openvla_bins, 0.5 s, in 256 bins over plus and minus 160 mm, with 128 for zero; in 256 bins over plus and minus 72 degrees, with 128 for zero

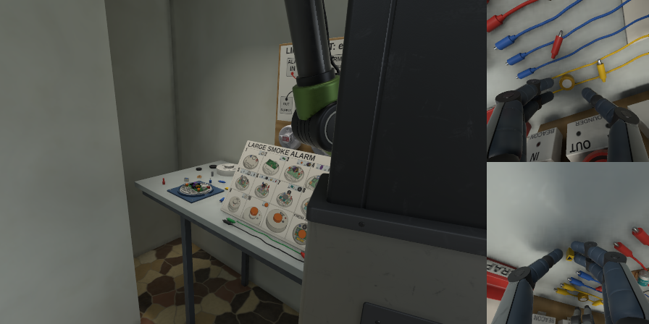R 460 292 665, 2 88 47, -100 0 4, 13, tips 0 -16 146, 12 13 145, -12 16 147. L 438 213 825, -1 97 24, -29 -23 93, 41, tips 0 30 146, 12 -29 146, -12 -29 147. Base. Camera 474, 1 -96 -27

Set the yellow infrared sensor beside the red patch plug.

128 107 122 128 128 128 32 128 128 128 128 127 128 128 128 128 128 128 128 128 128 128 84 128 128 128 128 128 128 128 128 128 128 128 128
